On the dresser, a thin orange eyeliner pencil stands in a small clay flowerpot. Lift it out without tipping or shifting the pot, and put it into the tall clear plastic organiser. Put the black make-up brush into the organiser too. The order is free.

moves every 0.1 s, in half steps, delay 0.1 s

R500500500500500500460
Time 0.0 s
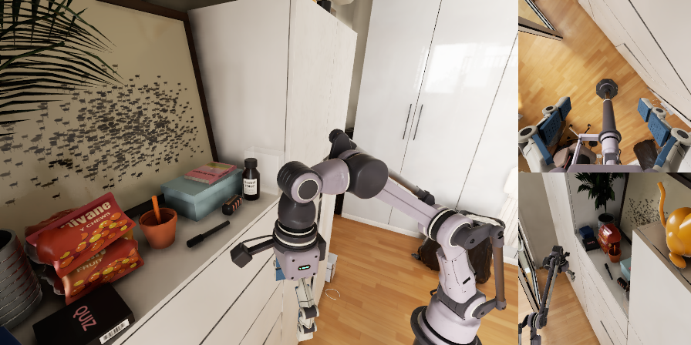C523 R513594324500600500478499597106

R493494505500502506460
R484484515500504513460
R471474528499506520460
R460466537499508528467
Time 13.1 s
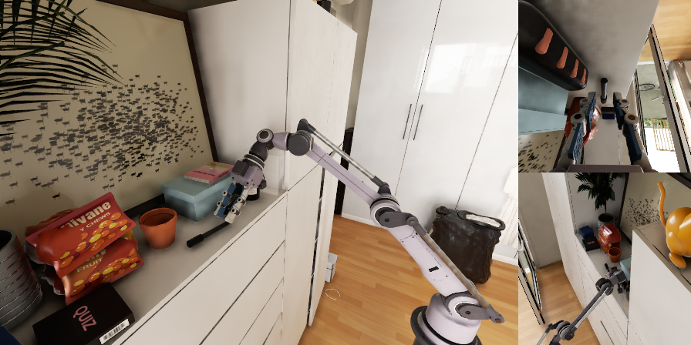C523 R478585384453571447576502435030

R494508498
R494510498500498500500
R496510499500498500495
R494510498
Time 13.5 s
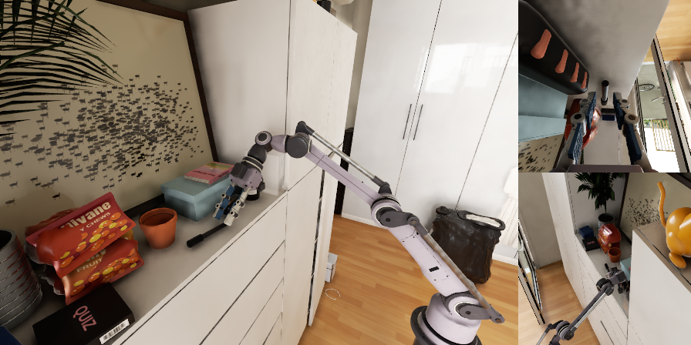C523 R477586384453571447576502435030

R495510496
R495510496
R498510499
R500510500
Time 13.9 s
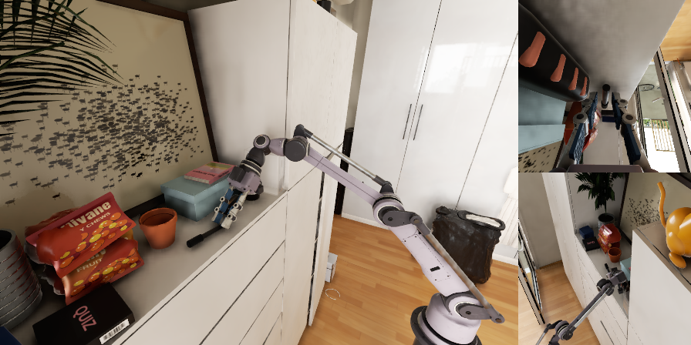C523 R476589383453571447576502436025

R500510500
R500510500
R500500500
hold
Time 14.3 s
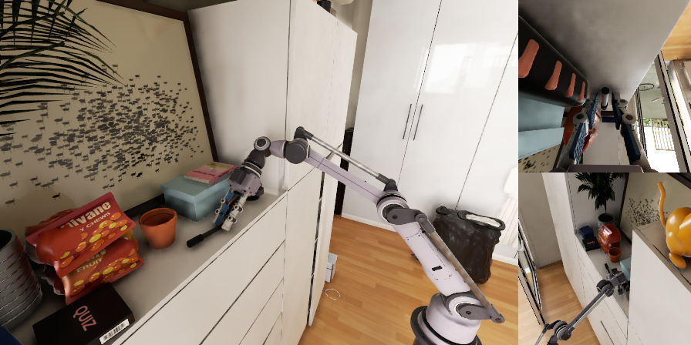C523 R476590383453570446576502436025

hold
hold
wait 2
R500500500500500500475
hold
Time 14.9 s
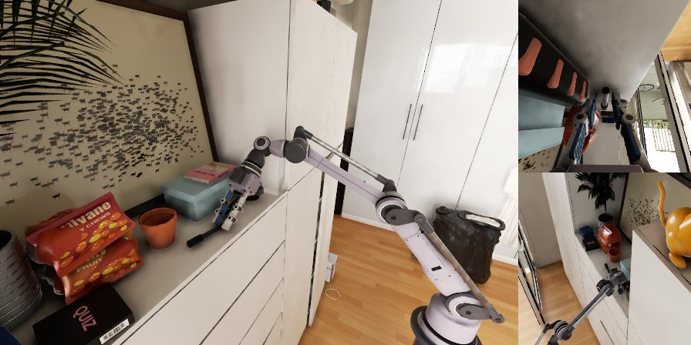C523 R476590383453571447576502436025

hold
hold
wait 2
R504488501506500502500
R510476503515500505500
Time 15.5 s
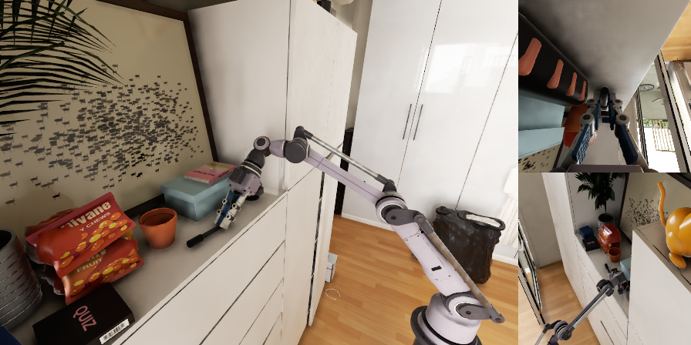C523 R476590383453571447576502436011

R517468504522500505500
R523464507526498509500
R529460512531498510500
R532460515535498509500
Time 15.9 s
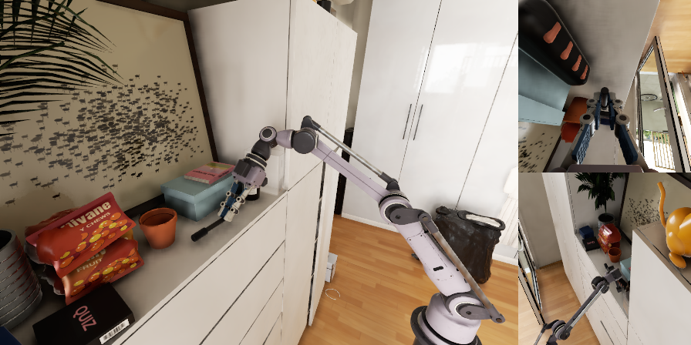C523 R479583385450576458577515438011

R532462515536496507500
R534466516536496507500
R534466519537496506500
R533466520536496504500
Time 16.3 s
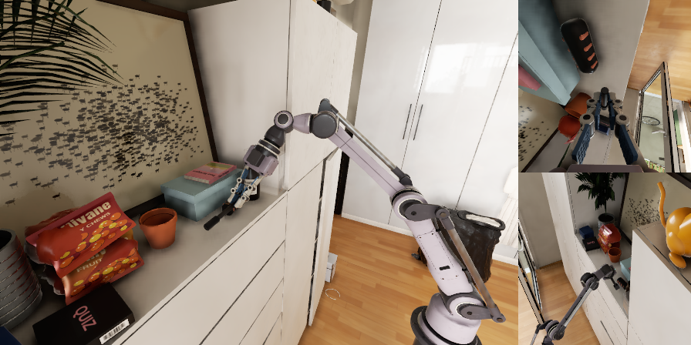C523 R487575388446581477577536446011

R534468522536496504500
R533468523537496503500
R531466522538494501500
R530466523538494501500
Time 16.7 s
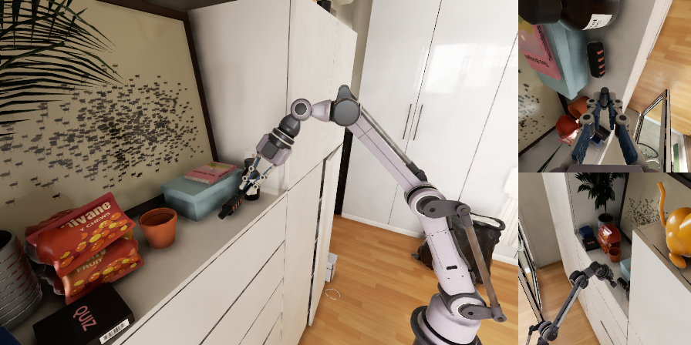C523 R493568392444583496577549459011

R530466526536496502500
R530464526536496502500
R529462525537494500500
R529462525538494499500
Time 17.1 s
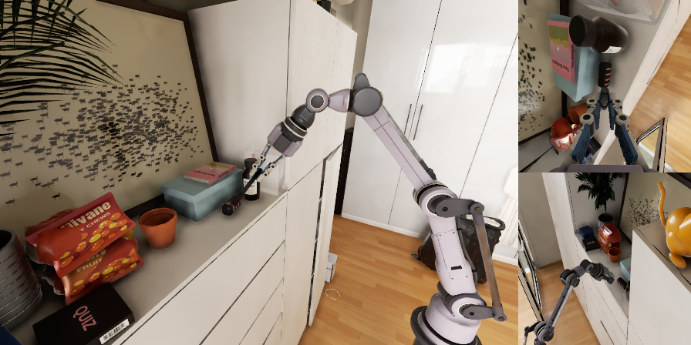C523 R501560398443580519578560480011

R528460526538496499500
R528458529537496497500
R525458529537496497500
R525458529537496497500
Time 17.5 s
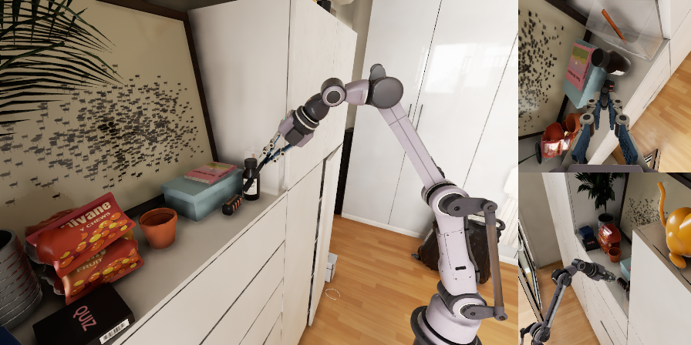C523 R507551404443573539579561501011

R525458529538496496500
R524458531538496493500
R522458532536496492500
R521458534536496492500
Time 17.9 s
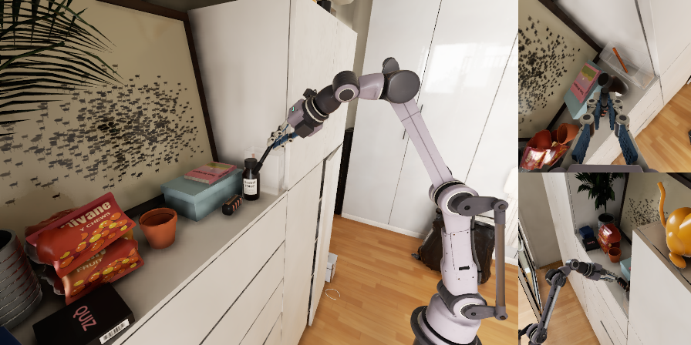C523 R512542411444561556581555520011

R520460535536496489500
R518464537535496487500
R516472540530498486500
R511480539529500485500
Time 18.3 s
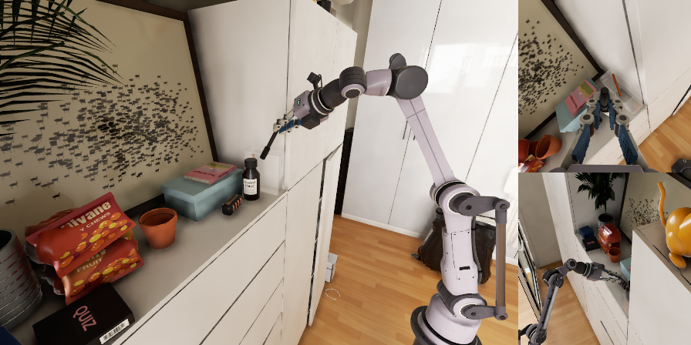C523 R517533418447549569584541536011

R508486536524500484500
R508492533520500483500
R505496528516502485500
R503498521512502489500
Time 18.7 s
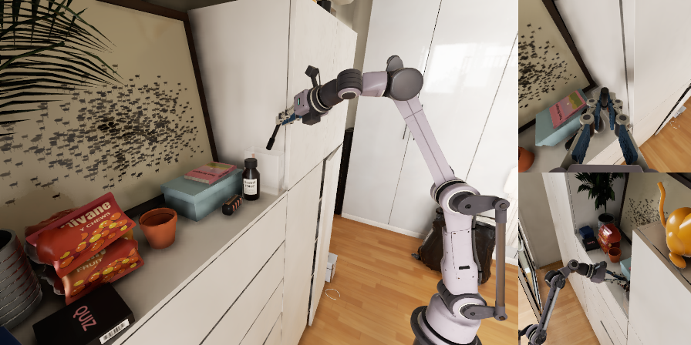C523 R519530425451543576587525542011

R501500511505500494500
hold
R500500500
hold
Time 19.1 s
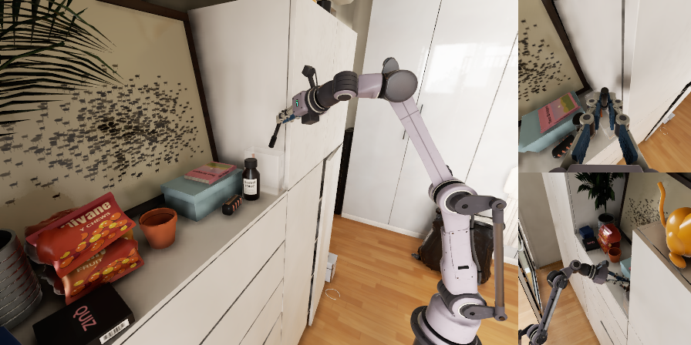C523 R519529429454541579589516543011

R499504502
R489522506494500495500
R481544510488498490500
R477564509486500483500
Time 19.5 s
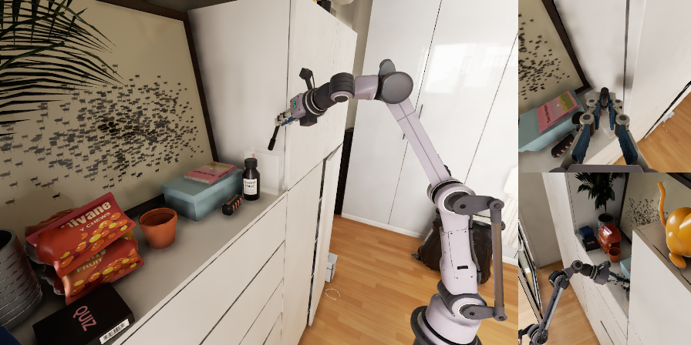C523 R518533430455544578589515543011

R474574506486504480500
R480574511484508479500
R488568516486508480500
R498556517489506485500
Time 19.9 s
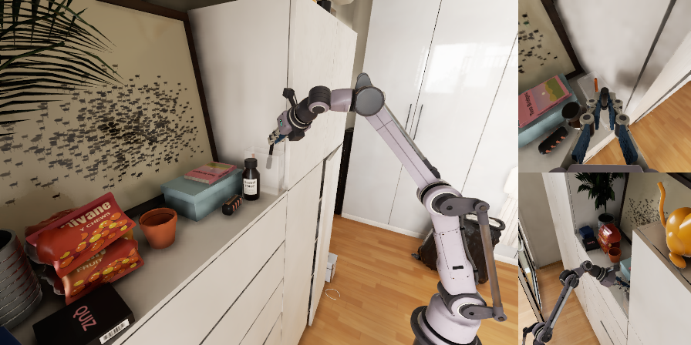C523 R513546432464556574592507539011

R502540513492504491500
R502522507
R502506501498500499500
hold
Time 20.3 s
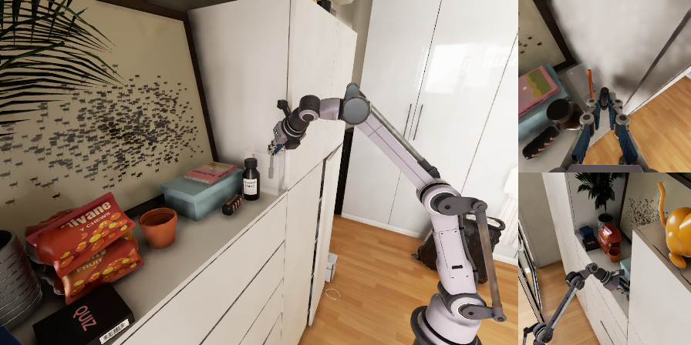C523 R513555435471563572593502536011

hold
R499500502500500500510
R500500500500500500507
hold
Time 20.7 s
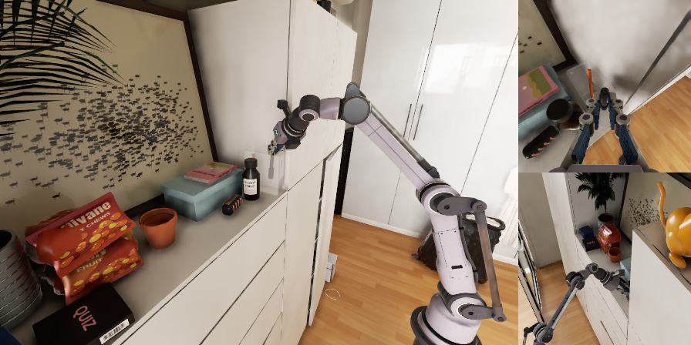C523 R513555435471563572593502536018

R500500500
R498496499
R498480490503502505500
R501462477505504512532
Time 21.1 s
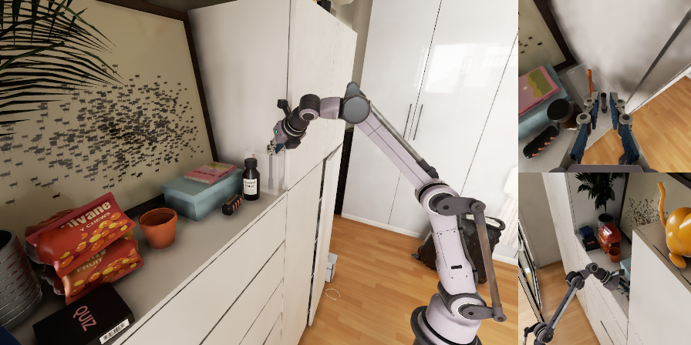C523 R513555435471563572593503536018

R521452457505502510500
R545450444505498504540
R561454450503498500500
R567460465503498497500
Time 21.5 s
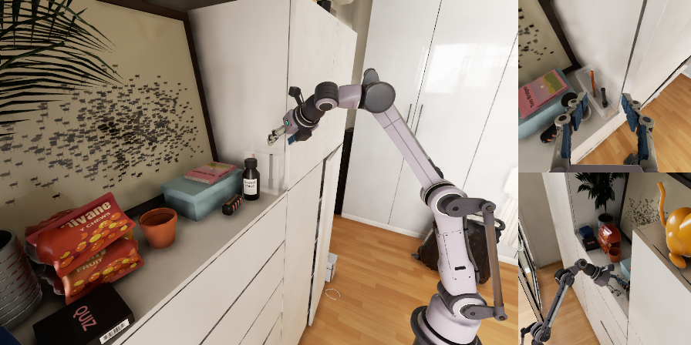C523 R520544425468559574593506536060

R555470479504498495500
R539480486
R519490493500500497500
R507496498
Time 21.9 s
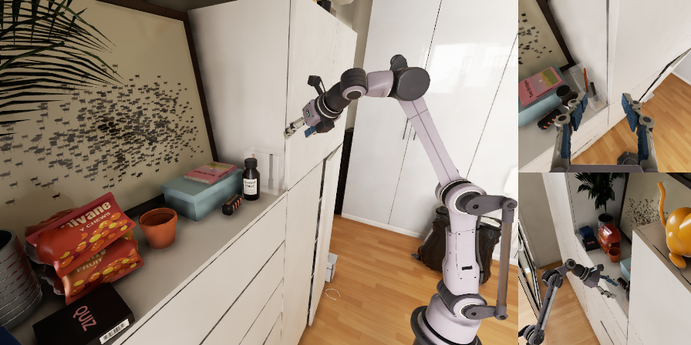C523 R530538420468558575593504537060

hold
R499500502
hold
hold
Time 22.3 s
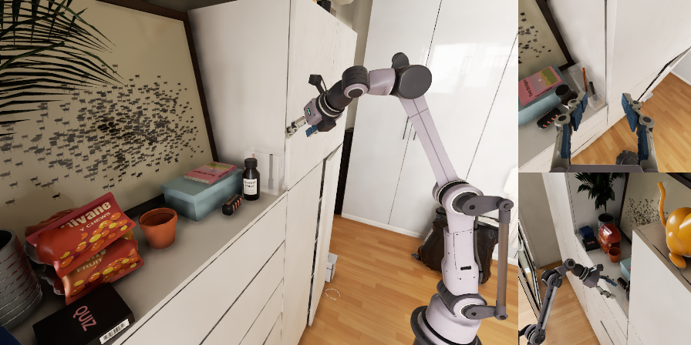C523 R530538420469559575593503537060

hold
hold
hold
hold
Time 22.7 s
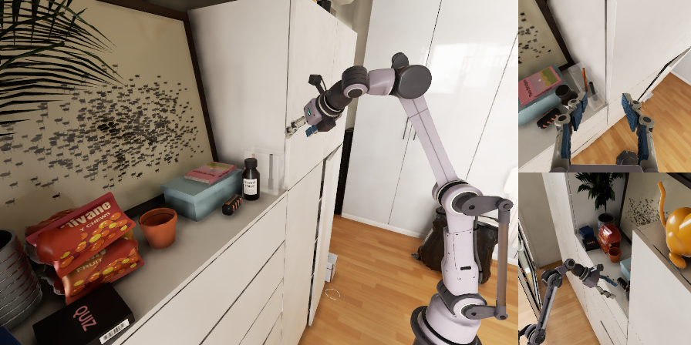C523 R530538420469559575593503537060

hold
hold
hold
hold
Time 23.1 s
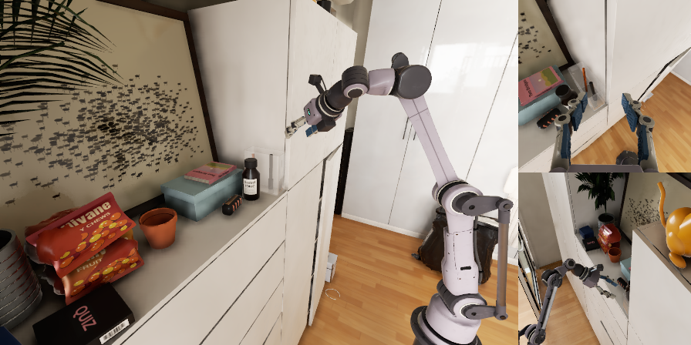C523 R530538420469559575593503537060

done
